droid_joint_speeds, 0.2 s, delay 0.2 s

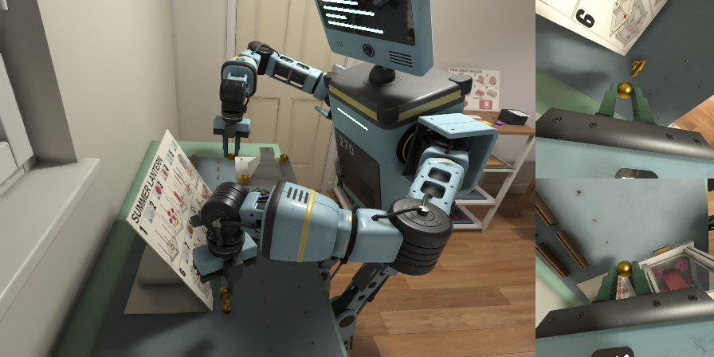R joints 129 37 -108 107 -77 80 -2, 463 -164 1030, 0 0 -100, -93 38 0, 25. L joints 107 45 -87 76 88 -90 -45, 579 338 980, 0 0 -100, -97 -25 0, 25. Torso joints 461. Base. Camera 668 771 1514, -30 -81 -51, -95 30 8

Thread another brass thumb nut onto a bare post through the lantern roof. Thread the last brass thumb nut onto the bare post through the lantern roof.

[0.03, -0.07, 0.16, -0.07, 0.10, 0.15, -0.66, 0.89, 0.05, 0.05, 0.08, 0.45, 0.05, -0.12, 1.12, 0.88, 0.000, 0.000, 0.000, 0.00]
